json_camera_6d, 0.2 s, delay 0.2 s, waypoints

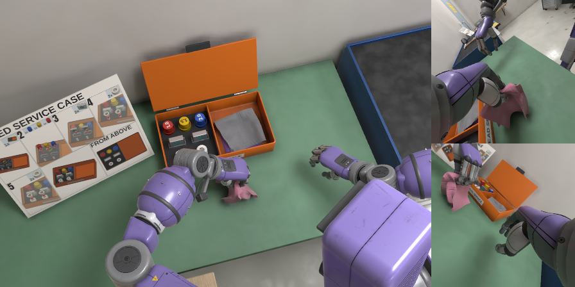R 301 72 1288, -15 23 96, -66 -75 8, 27, tips 15 26 124, 21 68 125, 4 68 125, -13 68 122. L 56 115 1273, 5 41 91, -97 24 -6, 0, tips 16 -42 122, 21 -57 125, 4 -56 125, -12 -53 122. Base. Camera 1300, -3 -41 -91
{"right": {"position": [0.301, 0.072, 1.288], "rotation": [-0.740, 0.619, -0.262, -0.655, -0.751, 0.077], "gripper": 0.027, "thumb": [0.015, 0.026, 0.124], "index": [0.021, 0.068, 0.125], "middle": [0.004, 0.068, 0.125], "ring": [-0.013, 0.068, 0.122]}, "left": {"position": [0.056, 0.115, 1.273], "rotation": [0.246, 0.879, -0.409, -0.968, 0.243, -0.061], "gripper": 0.000, "thumb": [0.016, -0.042, 0.122], "index": [0.021, -0.057, 0.125], "middle": [0.004, -0.056, 0.125], "ring": [-0.012, -0.053, 0.122]}, "base": [0.000, 0.000, 0.000]}

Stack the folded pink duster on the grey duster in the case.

{"right": {"position": [0.301, 0.072, 1.288], "rotation": [-0.740, 0.619, -0.262, -0.655, -0.751, 0.077], "gripper": 0.027, "thumb": [0.015, 0.026, 0.124], "index": [0.021, 0.068, 0.125], "middle": [0.004, 0.068, 0.125], "ring": [-0.013, 0.068, 0.121]}, "left": {"position": [0.058, 0.103, 1.246], "rotation": [0.245, 0.880, -0.408, -0.969, 0.235, -0.073], "gripper": 0.001, "thumb": [0.017, -0.052, 0.118], "index": [0.021, -0.049, 0.122], "middle": [0.004, -0.053, 0.123], "ring": [-0.012, -0.053, 0.121]}, "base": [0.000, 0.000, 0.000]}
